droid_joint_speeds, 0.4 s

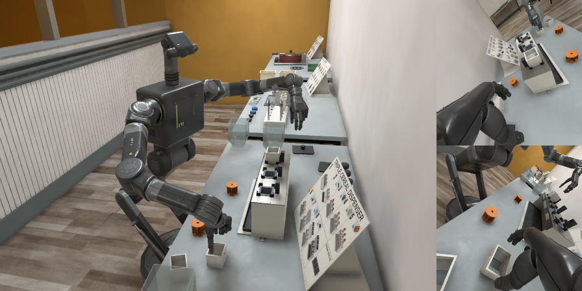R joints 64 49 -59 58 105 -97 -106, 482 -360 89, 0 0 -100, -37 93 0, 80, tips 15 -1 124, 23 94 125, 6 95 125, -10 41 66, -21 40 59. L joints 42 77 -24 97 105 -76 -37, 438 402 252, 0 -2 -100, -64 77 -1, 79, tips 15 0 124, 23 -94 126, 6 -94 126, -9 -40 67, -22 -39 60. Torso joints 260. Base. Camera 1033 -1081 831, -54 74 -40, 82 57 -4

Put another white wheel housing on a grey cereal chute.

[-0.08, -0.10, -0.01, -0.16, -0.07, 0.10, -0.14, 0.16, 0.000, 0.000, 0.000, 0.000, 0.000, 0.000, 0.000, 0.000, 0.000, 0.000, 0.000, 0.000, 0.000, 0.000, 0.000, 0.00, 0.00, 0.00, 0.00, 0.00, 0.00, 0.00, 0.17, 0.000, 0.000, 0.000, 0.000, 0.000, 0.000, 0.000, 0.000, 0.000, 0.000, 0.000, 0.000, 0.000, 0.000, 0.000, 0.000, 0.000, 0.000, 0.000]
